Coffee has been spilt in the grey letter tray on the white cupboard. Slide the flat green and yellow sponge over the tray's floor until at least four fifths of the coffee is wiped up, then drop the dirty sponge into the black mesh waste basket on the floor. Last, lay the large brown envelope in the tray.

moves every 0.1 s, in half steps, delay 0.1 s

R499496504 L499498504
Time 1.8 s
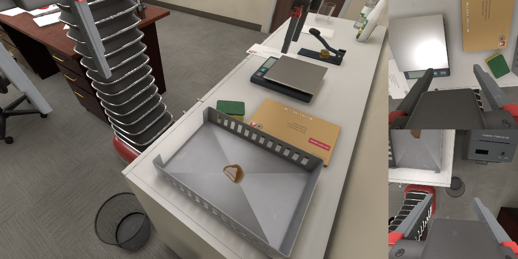C549 R457542305500600500439500421080e426480343 L571574397500600500439500421080e542499437

R499498504 L498498503
Re508498496 Le499518494
Le498528493
Le499536494
Re503498500 Le496532492
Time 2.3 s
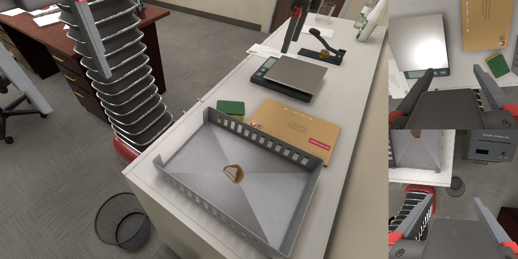C549 R457542305500600500439500421080e426480343 L570574397500600500439500421080e542501437

R503500502 L502500504498500499500
R516508502500498497500 L509502502497502498500
R534520502498494493500 L518506499492506494500
R562540503496490489500e530548498 L531514494486512489500e510502523
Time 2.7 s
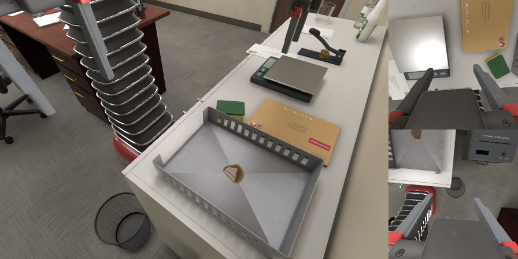C549 R459543305501600500439501420080e426480343 L571575397501600499439500421080e541506437

R584556503494488485500 L540520491480516484500
R601566501494486482500 L542524490478518480500
R608572502492486481500 L537524489475520477500
R609572505491484480500e551568507 L523526487473518476500e476564550
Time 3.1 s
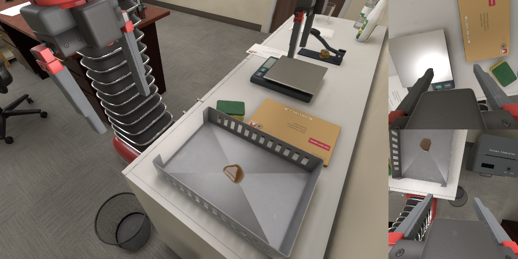C549 R473553305509600499446504416080e432488342 L578578395509599489432498427080e542508442

R605568509488486480500e547576515 L509524489473516476500e461578546
R587558516489488481500 L497514490476512479500e450574534
R569546516490492484500 L493500489479510481500e446566513
R555540521492492488500 L490486487482510484500e431566484
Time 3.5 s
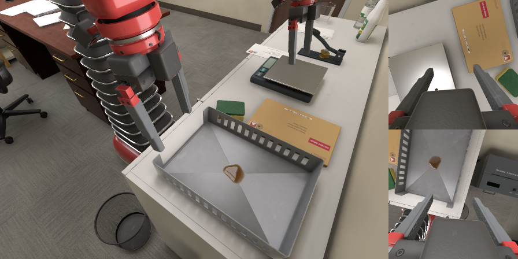C549 R490565306519598495453505412080e440499344 L580583392520594474425498434080e536519449

R549534519492494488500 L487496500486506489500e418574465
R543530516493494489500 L484506508489504491500e420566462
R538524517493496489500 L483514515493502492500e433548472
R533520516493496492500 L483508512493502492500e445530482
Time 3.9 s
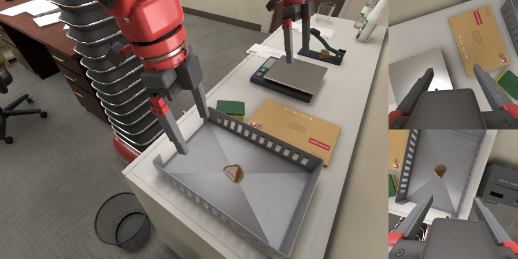C549 R498571309525597493457505410080e443504347 L578582392526590465422498437080e524531446

R531520519493498492500 L484502508493502492500e454522484
R533520519493496492500e516532515 L485498506493502492500e458520485
R535520517493496492500e524562524 L485498506496502492500e465516483
R536516519495494493500e543586536 L487500507497502495500e473514489
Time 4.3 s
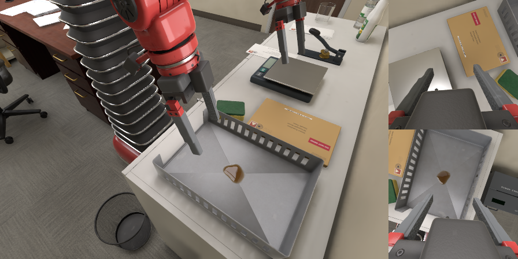C549 R504575312529595490459503409080e444507350 L576582393529587461421498438080e514535443

R526518518495496493500e551594545 L489502504498502496500
R518522522e550580553 L495498503497500498500
R517524524497500495500e542562546 L495496503498500496500
R519520525495498496500e540546542 L493496505498500496500
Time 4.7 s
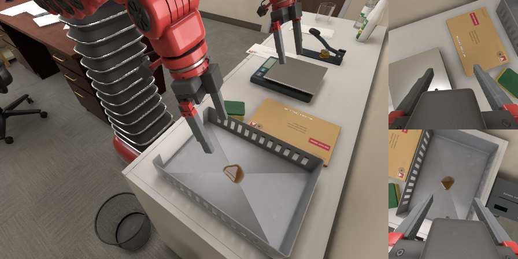C549 R508579315533594489461503408080e451521357 L574583393531586459421499439080e510537441

R521518522495498496500e536538541
R524518527495496496500e538536545 L495498503497502498500
R529520544493496492500e554546571
R535528566492492491500e567556602 L498498503498500499500
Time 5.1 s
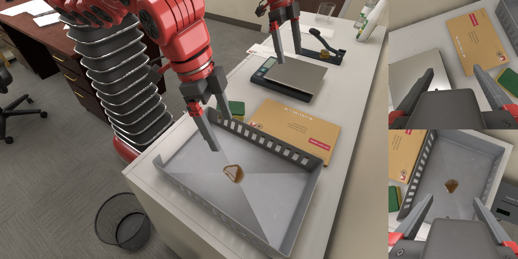C549 R512582318536592487462502407080e457528365 L573583394532585458420500439080e507537441

R536532587490492490500e578564626 L498498503
R537540601490492490500e572568631 Le501504498
R534540614490490490500e556572632 Le503504500
R525540622491488493500e539564628 L499498502
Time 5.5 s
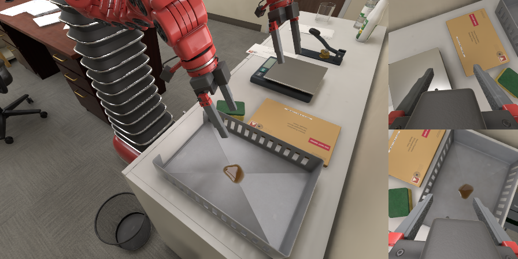C549 R518588333543589485467500406080e468538384 L573583394532585458421500439080e506538441

R513534625494484495500
R499530630497484498500
R491528633501482498500
R488524631503482500500
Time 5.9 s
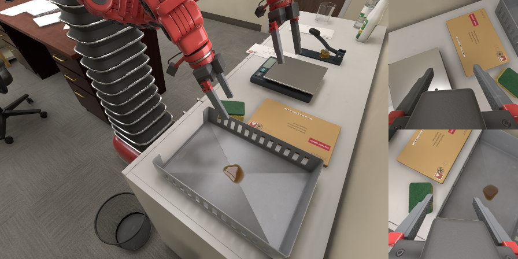C549 R520594354548587486475498403080e473547406 L573583394532585458421500439080e507538441

R489522617503484500500 L497496500
R490518589503486500500
R495510557
R498504529
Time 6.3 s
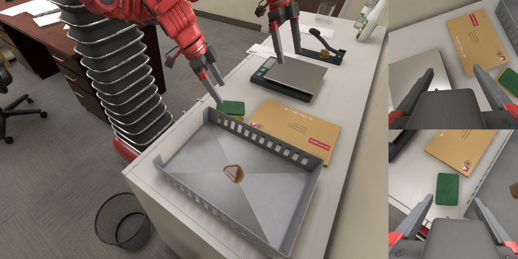C549 R518598372550586492484500401080e470551423 L573583394532585458421500439080e507538441

L499498502
hold
R499496502
hold
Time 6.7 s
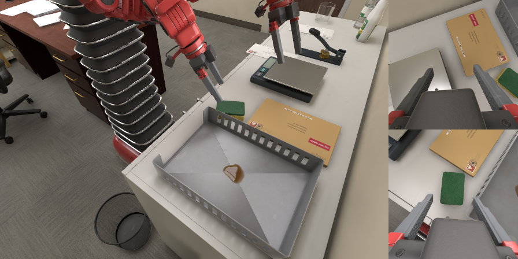C549 R518599375550586493485500401080e470551425 L573583394532585458421500439080e507538441

hold
hold
R498496503 L496496502
hold
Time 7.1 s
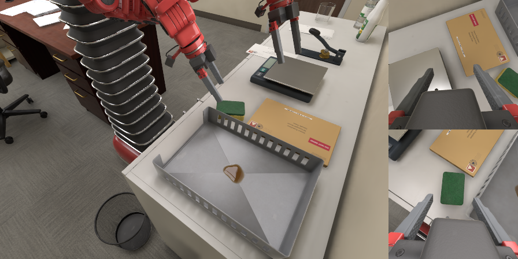C549 R518598375550586493485500401080e470551425 L573583394532585458421500439080e507538441

hold
L496496502
hold
hold
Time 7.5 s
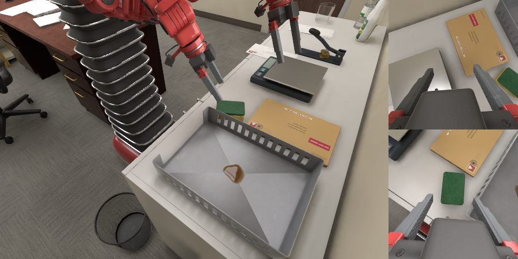C549 R518598375550586493485500401080e470551426 L573582394532585458421500439080e506538441

R503506500
R510518497
R521540496e496526489
R529558495e494538485
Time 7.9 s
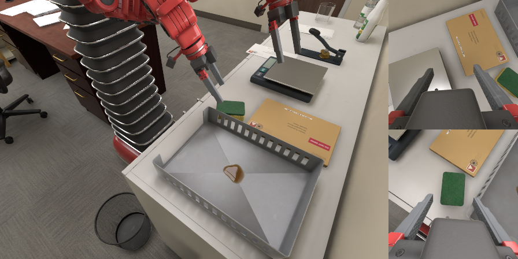C549 R519600374550587493485500401080e470552425 L573582394532585458421500439080e506537440

R535570497
R535568495
R531558496
R524546496498500499500
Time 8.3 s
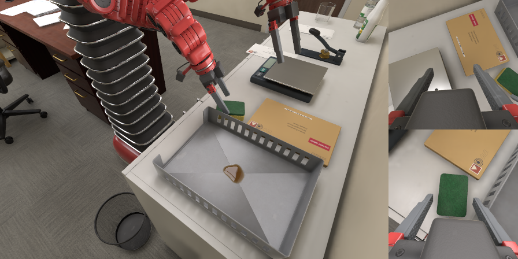C549 R525612373549587493485500401080e469558423 L573582394532585458421500439080e506537440

R516530500
R510518500
R504508501
hold
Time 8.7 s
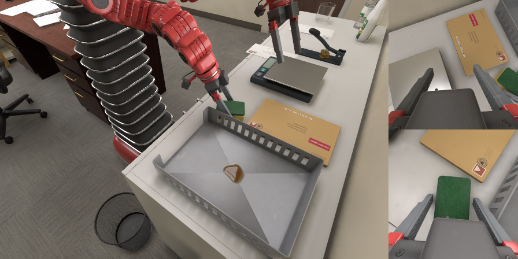C549 R528618373549587493485500401080e469561421 L573582394532585458421500439080e506537440

hold
R499498502500500500464
hold
hold
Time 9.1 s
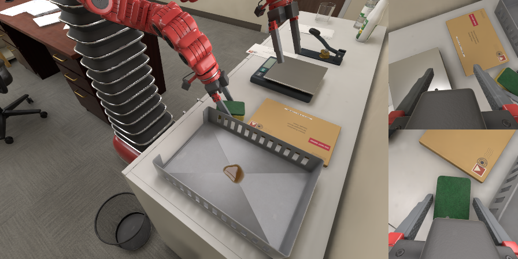C549 R528618373549587493485500401080e469561421 L573582394532585458421500439080e506537440

hold
hold
hold
R499498502
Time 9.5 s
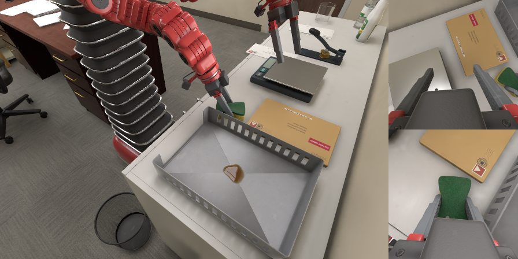C549 R528618373549587493485500401046e469561421 L573582394532585458421500439080e506537440

R499486502
R499468502
R497438498
R496414492
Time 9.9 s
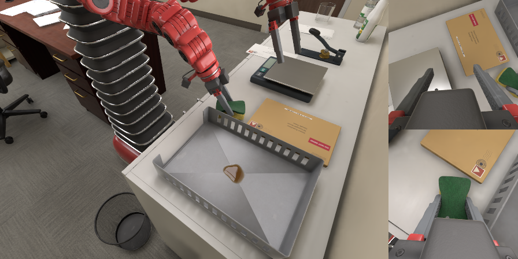C549 R528615373549587493485500401045e469560421 L573582394532585458421500439080e506538440

R496400473498504499500
R493402451498508499500 L496498499
R487422423501514498500 L487500494500498500500
R483442399501520498500e511466422 L471502485499496502492e479520481
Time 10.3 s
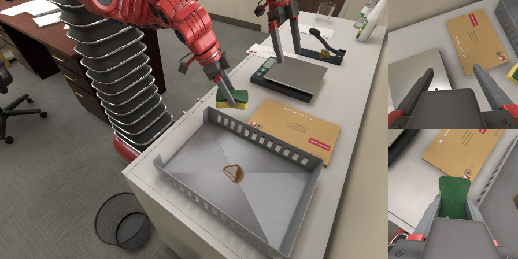C549 R527600368549586491482499402045e472554419 L573582394532585458421500439080e506537440

R478466380500524497500e498476412 L445506469500492503500e460532470
R474484375500528497500 L422508453500488503486
R472494371498528496500 L404510444500484503500
R473502374498528496500 L395512439500482503494
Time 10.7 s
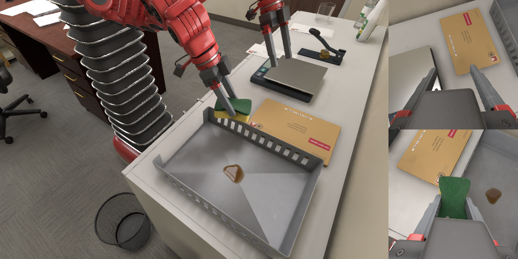C549 R524595348548586484469500405045e473549405 L564584389533585459424498435066e500541436

R474520388498522496500e480504438 L392512440500482503500e413518464
R479540404498518496500 L393512438500482503493
R483556418498512496500 L393512438500482503500
R487564433500508497500 L393514438500482503496
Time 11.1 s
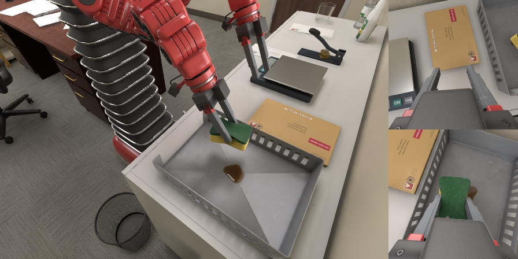C549 R520599329547585477457500410045e469550391 L546586378536586463431497428053e484543430

R489556453 L395518439500484503500
R491540470 L398524439499486502500
R497520485 L408532439499490502500
L420538444
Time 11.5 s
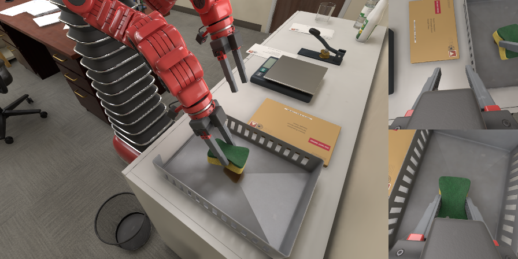C549 R518609321547585476454500411045e463555381 L528590367538586467438497421049e472545426

L439536454
R500498503 L458526469
L477512484
L489502494
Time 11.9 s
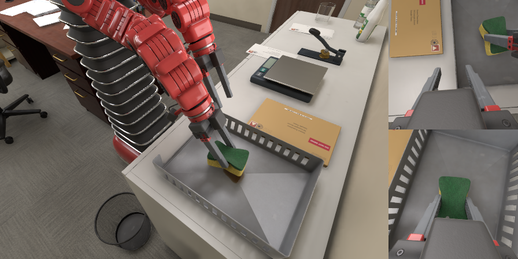C549 R519609320547585476454500411045e463555381 L518596359538587468440497420049e468547424

hold
hold
hold
hold
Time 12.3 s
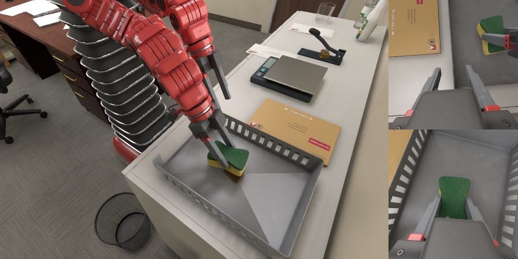C549 R519609320547585476454500411045e463555381 L518597358538586467440496420049e468547423

hold
L503496502
hold
R502496504
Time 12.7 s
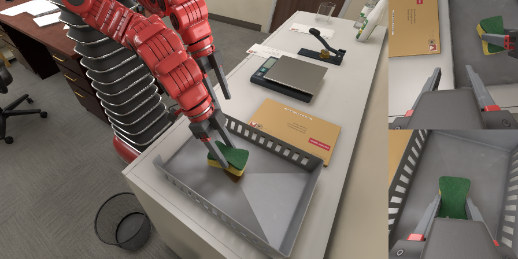C549 R519609320547585476454500411045e463555381 L518597358538586467440496420049e468547424

hold
hold
hold
R499500502 L502508501
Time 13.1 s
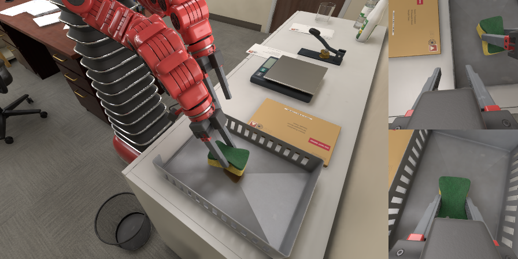C549 R519609320547585476454500411045e463555381 L518597358538586467440496420049e468547423

R497506500500502500500 L504520498
R496514499 L509542495
R494520498 L512558492
R494522495 L513566490
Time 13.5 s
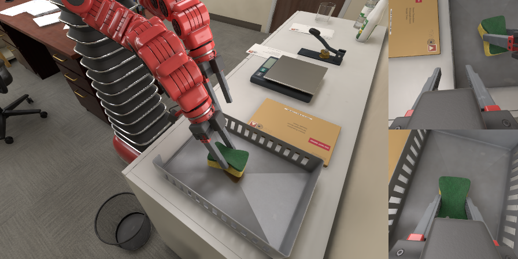C549 R519611320547585476454500411045e462556381 L519601357538586467440496420049e469549423

R494522495500502500500 L513562490
R494516498 L509546492
R496512499 L507532495
hold
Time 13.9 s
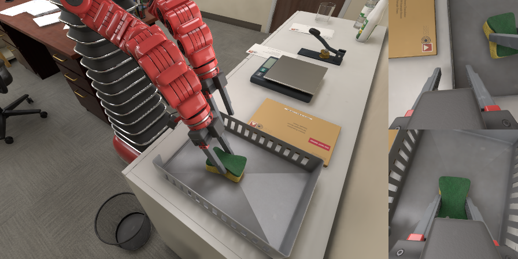C549 R518615319547585475453500412045e461558379 L521611355538586467440496420049e475553423

L500506503
hold
L498500503499500502460
L499498502499500502460
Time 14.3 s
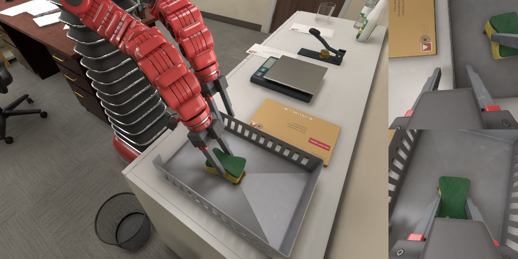C549 R517616319547585475453500412045e461558379 L522613355538586467440496420049e476554423

L500498503500500500460
L500498503500502500462
hold
hold
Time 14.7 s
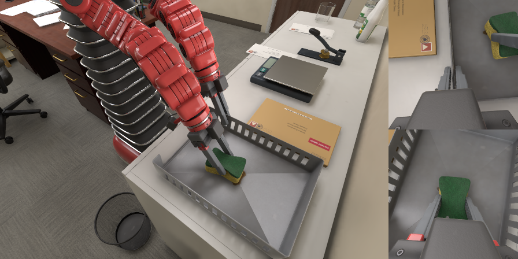C549 R517616319547585475453500412045e461558379 L522613355537587467439496421008e476554423

hold
hold
hold
R499500504
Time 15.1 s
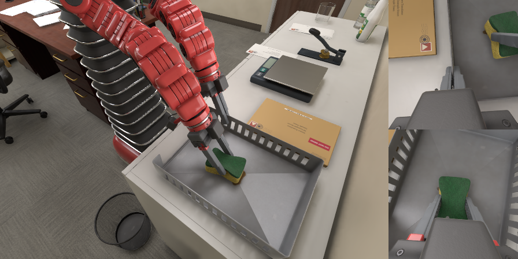C549 R517616319547585475453500412045e461558379 L522613355537587466439495421003e476554424

R499504504
R504510511498498499500
R512512517498496499500
R525510536500490500500 L499496502
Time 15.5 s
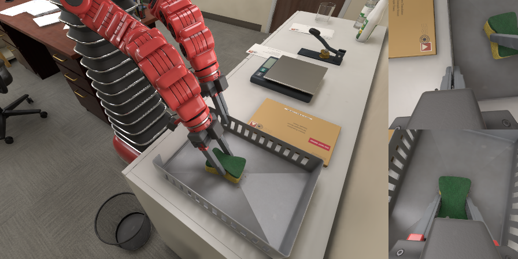C549 R518617319547585475453500412046e461559379 L522613355537587466439495421003e476554424

R540506550500484500500
R550504553502482501500
R556504542500484500500
R558502513500490500500
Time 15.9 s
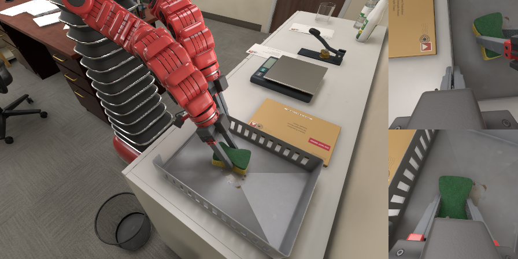C549 R524618326549585479460500408046e463559382 L522613355537587466439495421003e476554424

R560500489500494500500
R553500468
R540500456500502500500
R512500446501508498500 L499496502500500500500
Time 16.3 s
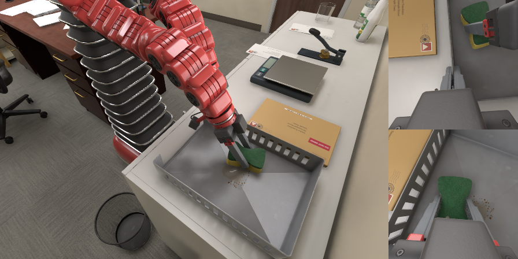C549 R534618324549585480464499407046e465555375 L522613355537587467439495421003e476554424

R484500436501514498500
R460498428501520498500
R444500425500524500500
R438498430500524500500
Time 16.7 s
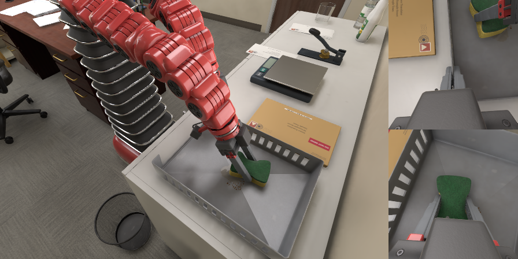C549 R532618314548585477456501410046e464549363 L522613354537586466439495421003e476554424

R436500442499522502500
R437500473499514502500
R436500503499510502500
R434500529
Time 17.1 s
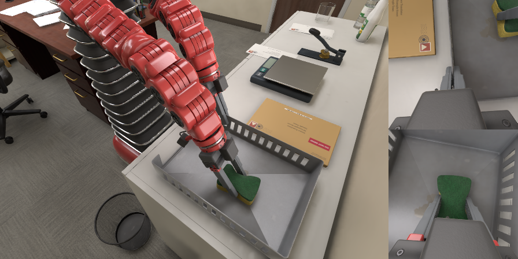C549 R522618305545585472447501415046e459551361 L522613354537586466439495421003e476554424

R434498542
R434486545
R435472543
R437454537e502498555
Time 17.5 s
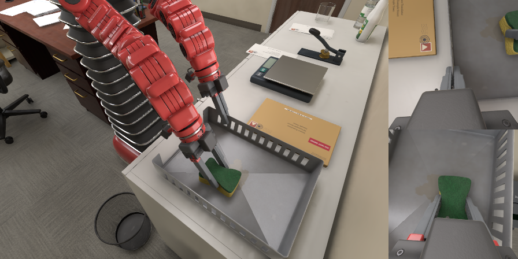C549 R511617311545584471445501416046e457560374 L522613355537586466439495421003e476555424

R443442534
R454442525
R467456519
R481474511
